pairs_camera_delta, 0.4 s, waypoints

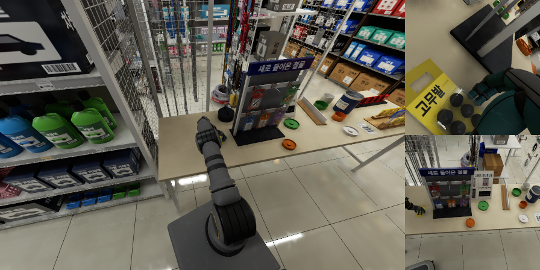R 110 36 994, 0 69 73, 99 -11 10, 57, tips 13 2 104, 18 72 105, 3 73 105. Base. Camera 764, 0 -68 -73

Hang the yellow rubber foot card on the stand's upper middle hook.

position x=+0 y=-2 z=-3 grip=-17 thumb thumb_x=+1 thumb_y=+15 thumb_z=+0 index index_x=-1 index_y=-10 index_z=+0 middle middle_x=+0 middle_y=-6 middle_z=+0 | base forward=+0 left=+0 turn_left=+0.0
